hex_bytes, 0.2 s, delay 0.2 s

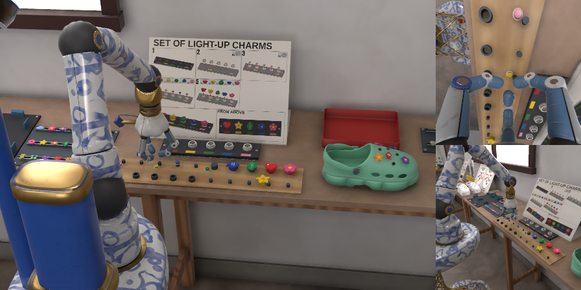R -229 1195 1643, -1 100 0, 54 1 84, 19, tips 0 -18 133, 15 9 133, -15 8 133. Base. Camera 1236, -3 58 82, 100 4 0

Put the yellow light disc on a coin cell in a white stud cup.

806807827800800800DDA800800800800800800800800800800800800
